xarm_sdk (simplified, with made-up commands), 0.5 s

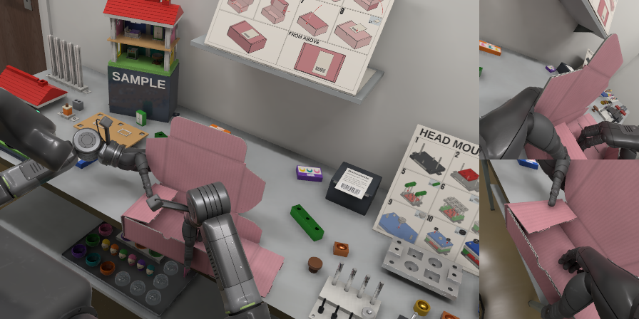R 485 -53 24, -16 -3 -99, 83 53 -15, 81, tips 15 -4 124, 20 96 125, 3 90 124, -12 89 122, -27 89 109. L 584 80 91, -24 -92 -31, -97 25 1, 96, tips 2 8 121, 21 -105 124, 4 -106 125, -13 -107 122, -28 -102 103. Base. Camera -128 -418 793, 75 33 -58, 48 -87 13
right.set_servo_cartesian([485.4, -53.0, 23.7, -171.1, -3.7, 121.9])
right.set_gripper_position(721)
right.move_thumb(15.5, -3.5, 124.1)
right.move_index(19.8, 95.8, 125.4)
right.move_middle(3.5, 90.1, 124.2)
right.move_ring(-12.3, 89.0, 121.6)
right.move_little(-27.1, 89.1, 109.2)
left.set_servo_cartesian([583.9, 79.9, 91.0, 178.0, -72.1, -102.7])
left.set_gripper_position(850)
left.move_thumb(1.6, 7.8, 121.4)
left.move_index(20.9, -105.5, 123.9)
left.move_middle(3.8, -106.4, 125.3)
left.move_ring(-12.6, -106.9, 121.7)
left.move_little(-27.7, -102.2, 103.4)
base.move(0.0, 0.0, 0.0)

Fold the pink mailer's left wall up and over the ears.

right.set_servo_cartesian([482.9, -54.2, 14.0, -169.1, -4.1, 122.3])
right.set_gripper_position(716)
right.move_thumb(14.3, -2.4, 124.4)
right.move_index(20.6, 93.4, 125.5)
right.move_middle(3.7, 93.9, 125.2)
right.move_ring(-12.4, 88.8, 121.6)
right.move_little(-27.2, 91.2, 108.7)
left.set_servo_cartesian([583.4, 81.7, 64.3, 179.7, -71.8, -104.5])
left.move_thumb(9.1, 7.8, 122.3)
left.move_index(20.8, -106.4, 124.0)
left.move_middle(3.9, -105.9, 125.2)
left.move_ring(-12.5, -106.9, 121.8)
left.move_little(-27.8, -104.6, 101.9)
